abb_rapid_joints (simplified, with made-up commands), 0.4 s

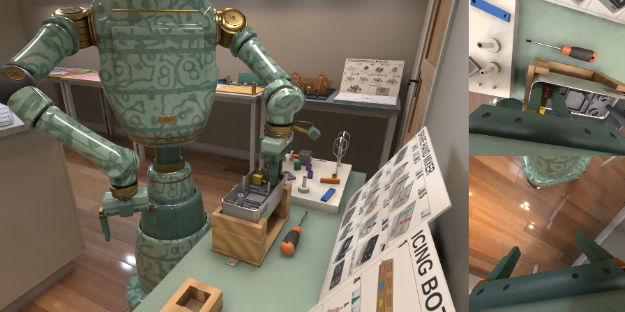R joints 71 25 -119 88 -131 61 -120, 386 -140 774, 0 0 -100, 0 100 0, 110. L joints 43 31 -41 90 94 -129 -52, 480 238 929, 0 -1 -100, 73 -69 0, 19. Torso joints 413. Base. Camera 1118 -67 1283, -88 27 -38, 29 96 0
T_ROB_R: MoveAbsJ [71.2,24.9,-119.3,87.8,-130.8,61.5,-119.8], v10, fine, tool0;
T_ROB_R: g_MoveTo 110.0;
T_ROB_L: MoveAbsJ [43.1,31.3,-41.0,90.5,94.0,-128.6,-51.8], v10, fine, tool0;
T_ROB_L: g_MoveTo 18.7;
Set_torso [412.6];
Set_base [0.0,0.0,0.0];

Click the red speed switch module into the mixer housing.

T_ROB_R: MoveAbsJ [71.3,24.9,-119.3,87.9,-130.7,61.6,-119.8], v10, fine, tool0;
T_ROB_L: MoveAbsJ [42.7,31.2,-41.0,90.3,93.3,-128.1,-52.3], v20, fine, tool0;
T_ROB_L: g_MoveTo 8.7;
Set_base [0.2,-0.2,0.0];
